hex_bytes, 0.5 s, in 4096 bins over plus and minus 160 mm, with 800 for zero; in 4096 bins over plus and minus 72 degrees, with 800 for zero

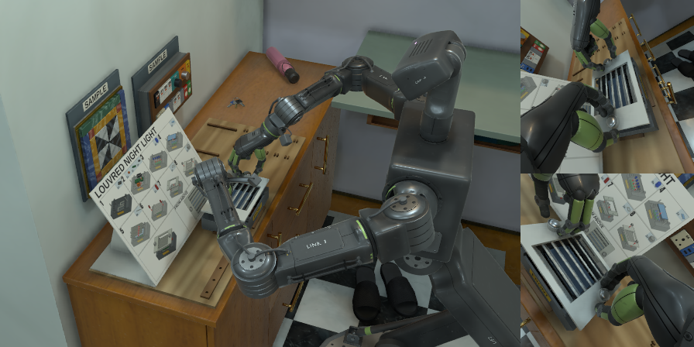R -19 1085 1431, -4 100 0, -100 -4 -8, 30, tips 15 24 124, 23 69 125, 6 69 125, -10 40 66, -21 39 59. L -78 1082 1278, -1 100 3, -8 3 -100, 28, tips 15 -25 124, 23 -68 125, 7 -68 125, -10 -41 63, -22 -40 56. Base. Camera 1181, 1 61 80, 100 -2 0

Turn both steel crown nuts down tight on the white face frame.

7F57FD802807829378B0080080080080080080080080080080080080080080080080E7FE8057FF7D0379B548008008008008008008008008007FE80181C7FA80080D800800800
